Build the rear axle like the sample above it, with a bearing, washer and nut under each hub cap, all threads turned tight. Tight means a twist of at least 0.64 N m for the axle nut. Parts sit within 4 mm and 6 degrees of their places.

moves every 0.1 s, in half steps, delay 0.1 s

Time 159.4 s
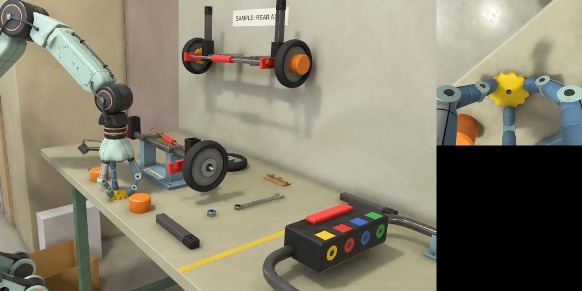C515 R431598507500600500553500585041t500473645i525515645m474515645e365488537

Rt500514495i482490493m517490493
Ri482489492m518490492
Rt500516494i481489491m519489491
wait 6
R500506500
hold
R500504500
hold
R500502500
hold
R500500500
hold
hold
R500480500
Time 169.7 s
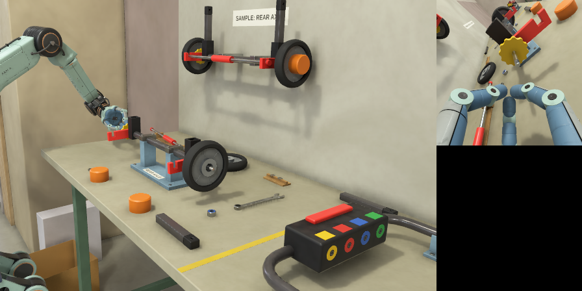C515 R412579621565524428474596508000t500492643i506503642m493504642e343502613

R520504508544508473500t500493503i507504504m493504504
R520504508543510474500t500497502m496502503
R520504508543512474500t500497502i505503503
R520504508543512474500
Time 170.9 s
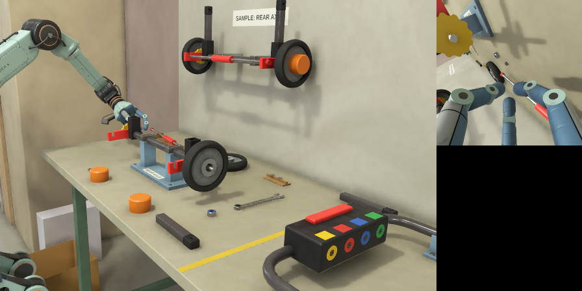C515 R426582626566550444536545582014t500485647i513507647m487507647e346496606

R521502501545522481500
R520500499543522483500
R521500501543524483500
R523502499543526483500
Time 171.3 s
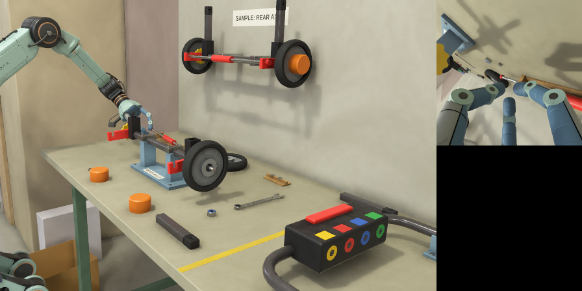C515 R430583627565558450554510583014t500485647i513507647m487507647e347494603

R523502496543526486500
R523500496542526487500
R523500496542526487500
R521500495542528487500
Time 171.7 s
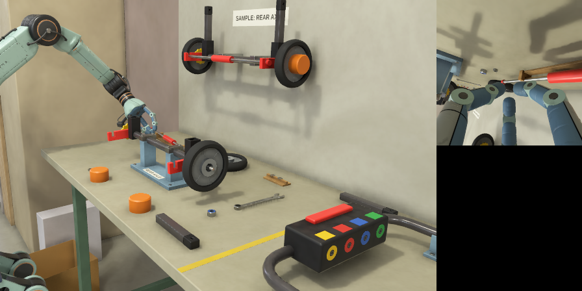C515 R435584626562566458570478568014t500485647i513507647m487507647e348493600

R522500494542530487500
R522500494542530490500
R522500494541530491500
R524500492541532491500
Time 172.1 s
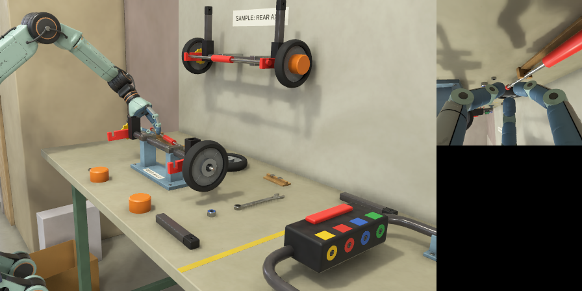C515 R440584625560572466579453540014t500485647i513507647m487507647e350491596

R524500492539532493500
R522500494539532493500
R521500492538532494500
R520500494535530497500
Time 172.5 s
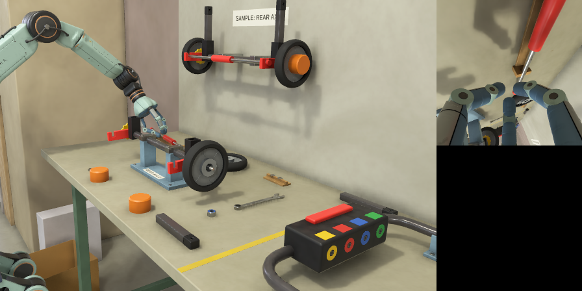C515 R445584624557578474581442503014t500485647i513507647m487507647e352490593

R517500494527524498500
R511500497518518498500
R504500498510510498500
R501500499503502500500
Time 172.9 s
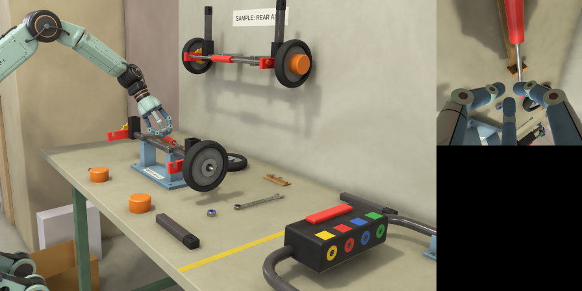C515 R448584623554582480578442475014t500485647i513507647m487507647e354490590

R500500500
hold
hold
B499496500
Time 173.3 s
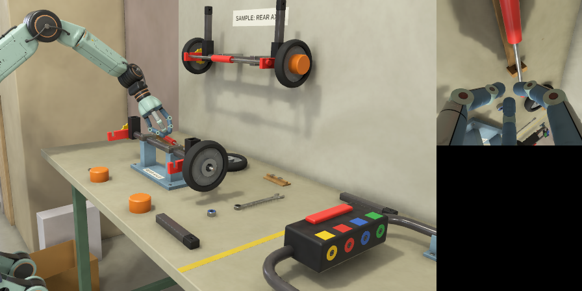C515 R449584623554582481577442474014t500485647i513507647m487507647e354490590

B498490500
B497482500
B496476500
B496472500
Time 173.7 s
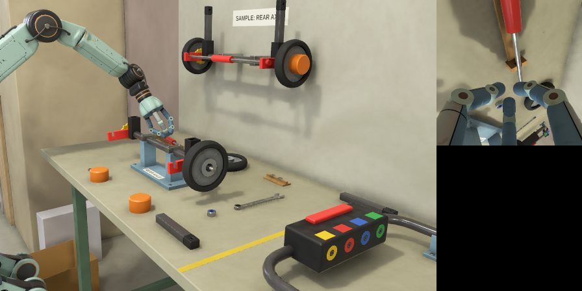C515 R451584618554582480577442474014t500485647i513507647m487507647e356490587

B495469500
B495468500
B495467500
B495470500
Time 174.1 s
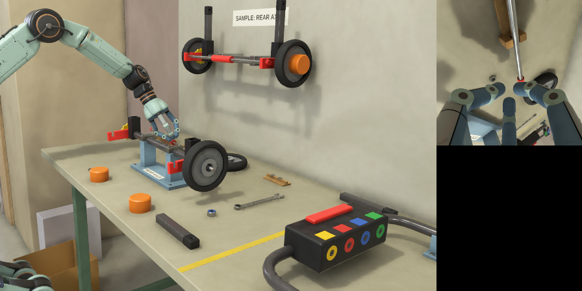C515 R458584604554582481578442474014t500485647i513507647m487507647e364490571

B495473500
B496478500
B498485500
B499492500
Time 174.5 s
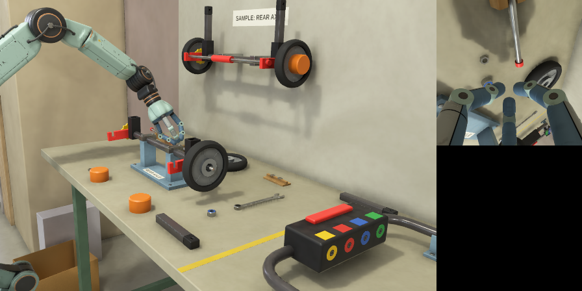C515 R463584595554582481578443474014t500485647i513507647m487507647e367490564

B500496500
B501494500
B503488500
B505480500
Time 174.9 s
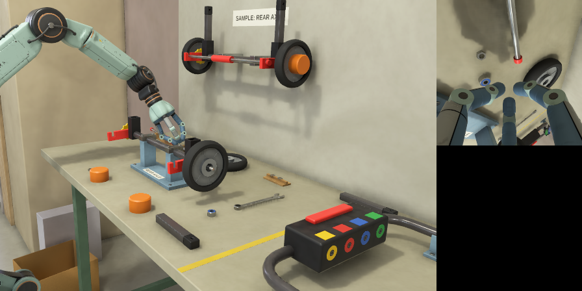C515 R464584594554582480577442474014t500485647i513507647m487507647e369490561

B506474500
B507469500
B508467500
B508467500
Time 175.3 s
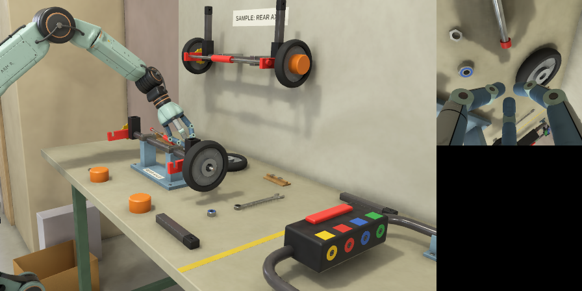C515 R475584584554582481577442474014t500485647i513507647m487507647e380490552

B508468500
B507471500
B506475500
B504481500
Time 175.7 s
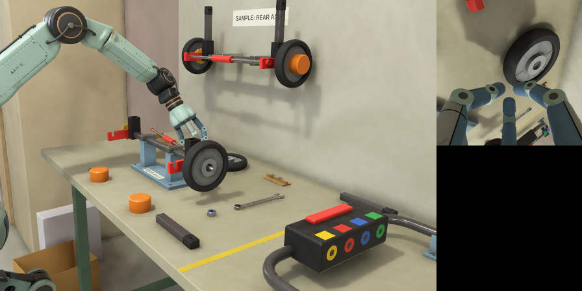C515 R485584577554582481578443474014t500485647i513507647m487507647e389490545

B503488500
hold
hold
hold
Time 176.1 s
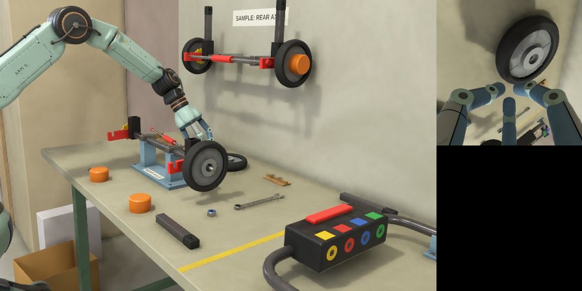C515 R488584574554582481578443474014t500485647i513507647m487507647e393490541

hold
hold
hold
hold
R504500501508508500500
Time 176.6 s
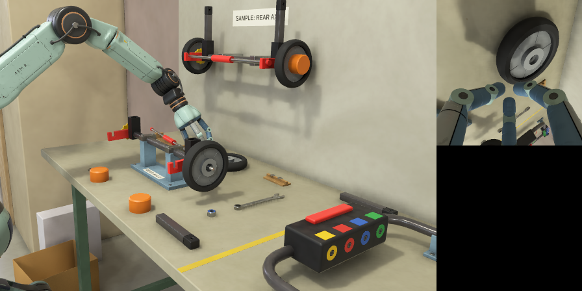C515 R488584574554582481578442474014t500485647i513507647m487507647e393490541

R511500502517518499500
R517500502525526499500
R521500503533532500500
R523500502535536500500
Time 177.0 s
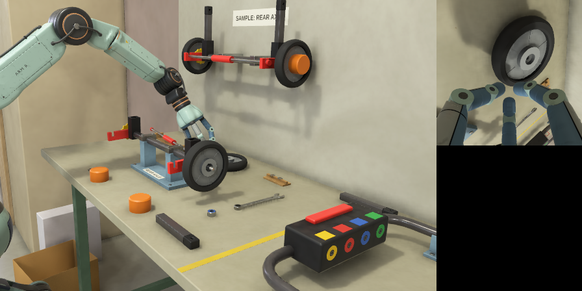C515 R490584575552584484573446458014t500485647i513507647m487507647e394491541

R523500505534536502500
R523502505533536503500
R523502505534538504500
R523502502533538503500
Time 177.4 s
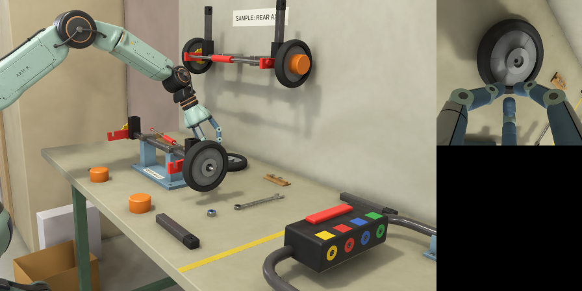C515 R495585576548588492558462428014t500485647i513507647m487507647e398494539

R523502502531538505500
R521504503533538506500
R521506503531540507500
R520510502530538509500
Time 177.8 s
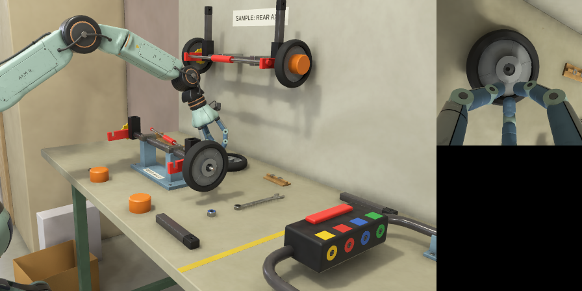C515 R500585577543590501533485407014t500485647i513507647m487507647e402497538

R520512502530538509500
R518512501529538510500
R518510501526534510500
R514508499520528508500
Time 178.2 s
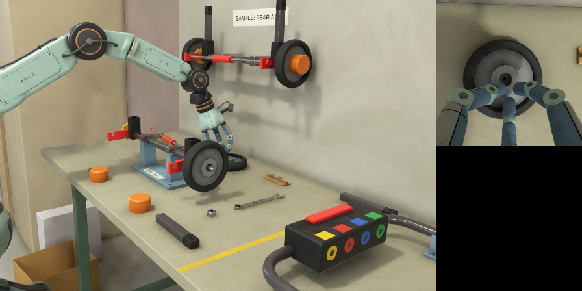C515 R504588578537592510501510401014t500485647i513507647m487507647e407503536

R508506500513520507500
R504504501507510504500
hold
hold
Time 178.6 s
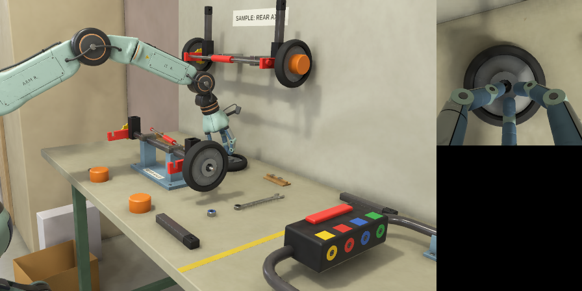C515 R506589578535593514488519402014t500485647i513507647m487507647e409505535

hold
R510498510
R523500519
R522508518
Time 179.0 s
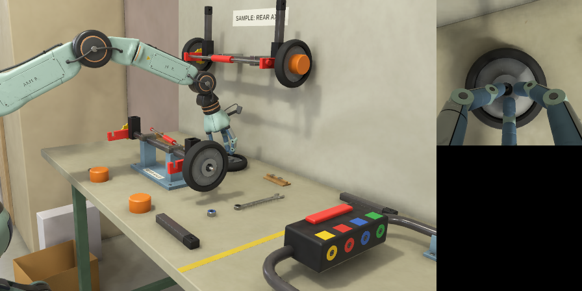C515 R508589579535593514488519402014t500485647i513507647m487507647e409506536

R512514511
R504518504
R501518501
hold
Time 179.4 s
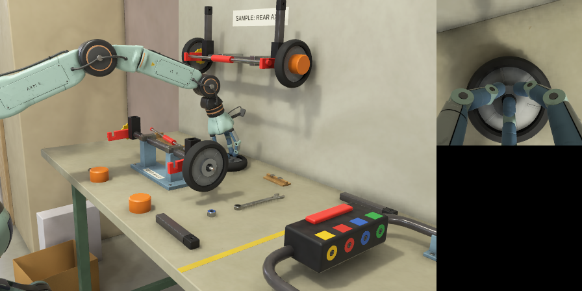C515 R510592581535593514488519402013t500485647i513507647m488507646e412512537

R499506501
Rm497502501
hold
hold
R490504499m495502502
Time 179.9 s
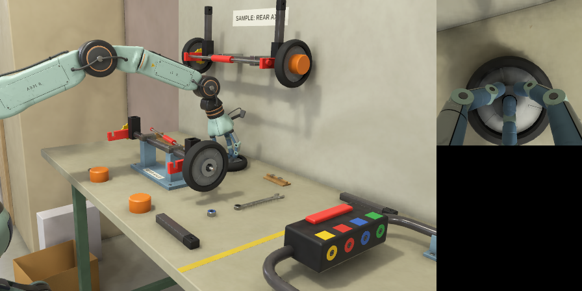C515 R510593581535593514488519402012t500485647i513507647m490506645e412512537

R480504498
R474504498m493503503
R472504498
R470504497m492503503
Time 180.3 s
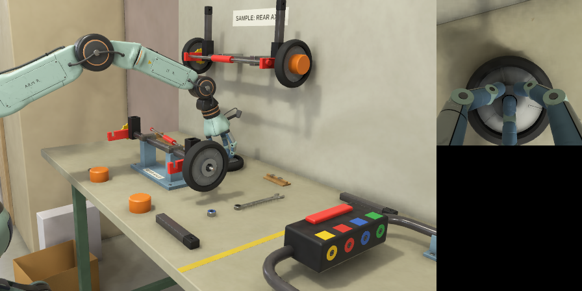C515 R506593581535593514488519402012t500485647i513507647m490506645e410508537

R469504495m492504503
R470504497m491504503
R470506497
R470506497m491504504
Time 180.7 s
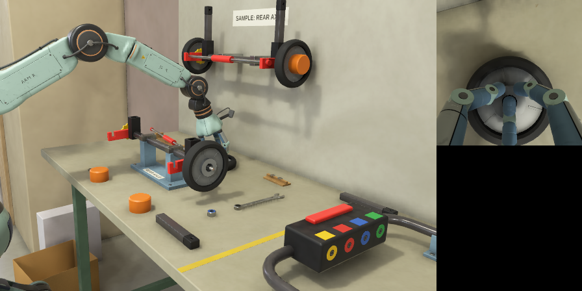C515 R500593580535593514488519402013t500485647i513507647m489507646e406502536

R469506495m490504504
R470506497m490505504
R470506497m490505504
R469506498m490505504
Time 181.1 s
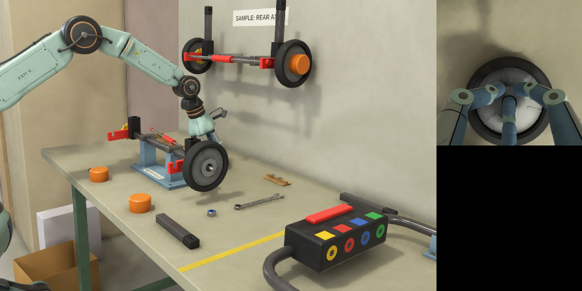C515 R494593580535593514488519402013t500485647i513507647m488507646e403497536

R470502497m490505504
R479488497m489505504
R484476493
R480480484m498501501
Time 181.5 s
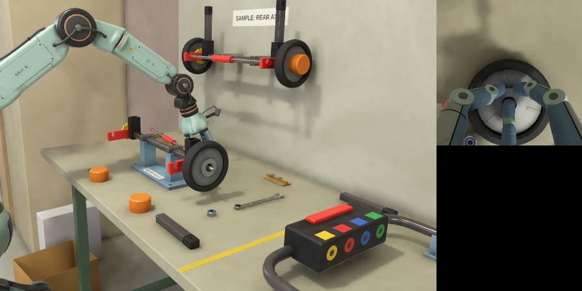C515 R488591579535593514488519402019t500485647i513507647m481510649e399492535

R472492477m506497498
R478498485m508497497
R493500496m507497497
hold
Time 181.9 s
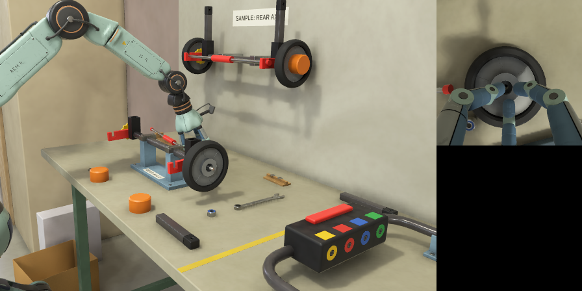C515 R484589575535593514488519402016t500485647i513507647m485509648e395487533

hold
R500498500494488500500t500494500i505503500m496503500
R500496500489474500500t500482500i515509500m485509500
R499494501485464502500t500471500i525515500m475514500
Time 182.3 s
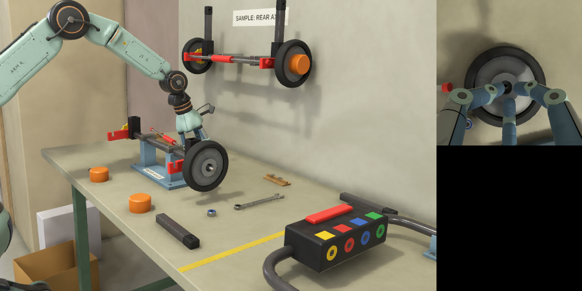C515 R484589576534593513494516401019t500482647i515508647m485509647e395487533

R497494500480456504500t500465500i532518500m468518500
R497494500480450504500t500463500i534520500m465520500
R499494501480448504500t500462499i535520499m465520499
R500494500482448505500t500476500i526515499m474515499
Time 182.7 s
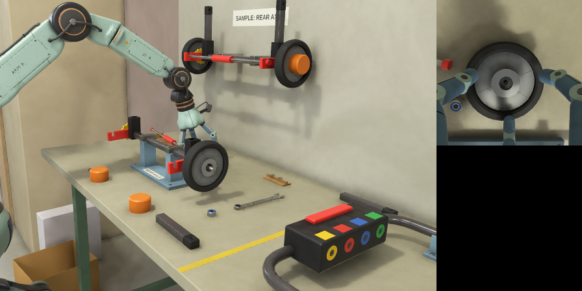C515 R483587576528596511529502404102t500440648i550529648m449529648e396489533

R500494500485450505500t500488500
R500496500485448505500t500493499
R499496501485448505500t500496499
R500496503486450506500
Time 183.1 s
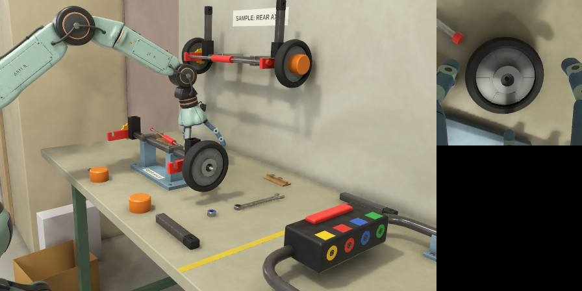C515 R483586576521598508563493423142t500419647i571541647m429541647e399491534

R501496501486448506500
R504498501486448506500
R504496504489448506500
R504498504490446507500
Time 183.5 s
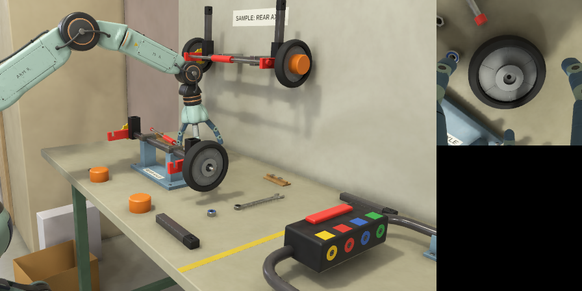C515 R483585576513599505589490455142t500418646i571541647m429541647e401495535

R506500503490446507500
R506502503490446507500
R506500505492448509500
R504500504495448509500
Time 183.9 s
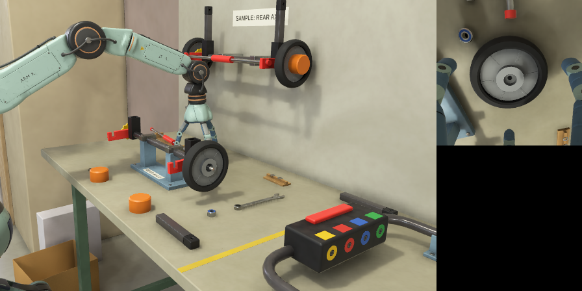C515 R484585577506600502600494495142t500418646i571541647m429541647e405500537

R506504503495452509500
R506512503497466506500
R503520503499480504500
R501514501499490501500
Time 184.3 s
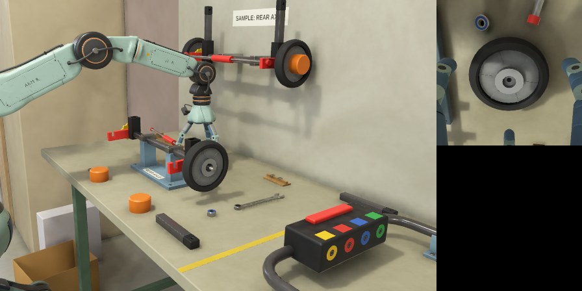C515 R485587577500600500597500526142t500418646i571541647m429541647e409507538

hold
hold
hold
R499516501
R499532501
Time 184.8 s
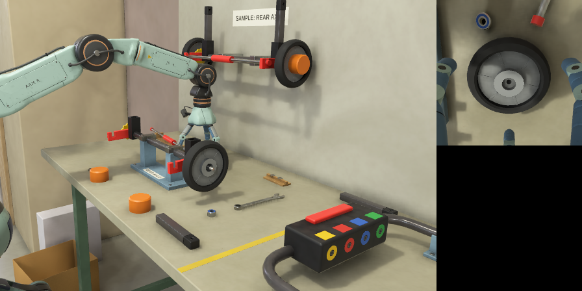C515 R485588578500600500596500528142t500418646i571541647m429541647e409508539

R499538501
R499536501
R499528499
R500522500
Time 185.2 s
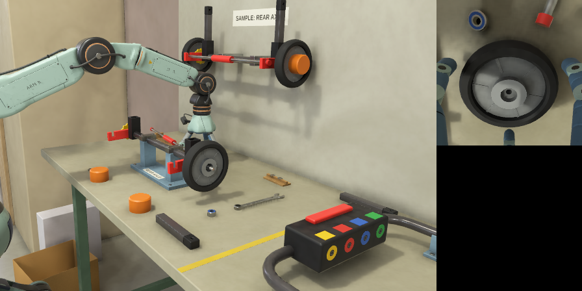C515 R485596578500600500596500528142t500418646i571541647m429541647e410511540

R500512500
hold
hold
Rt500506500i496498500m504498500
hold
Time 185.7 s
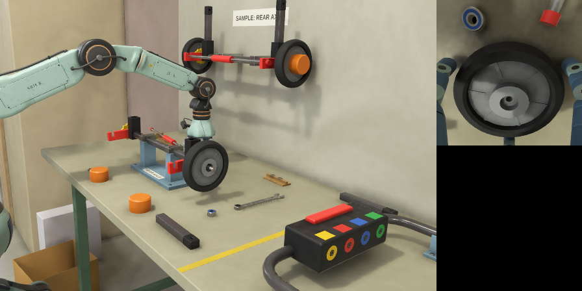C515 R485599578500600500596500528142t500421647i569540647m431540647e411511540

Rt500505500i496498500m504498500
Rt500504500i496498500m504498500
Ri496498500m504498500
Rt500499500i499500500m501500500
Rt500510503i485491504m515491504
Rt500523504i470482504m530482504
Rt500532503i458476501m542476501
Rt500532503
hold
Ri460476501m540476501
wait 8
R500480500
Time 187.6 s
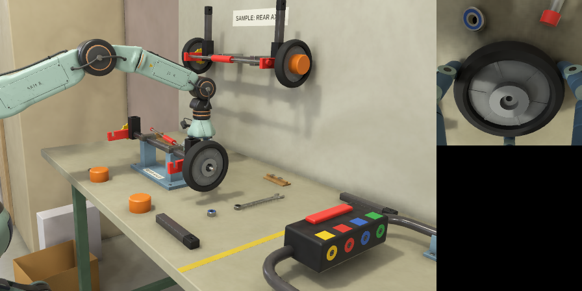C515 R485599578500600500596500528132t500426647i564537647m436537647e411512540

R500462500
R500452500i460475501
R497452500499496499500
R496464502493482496500
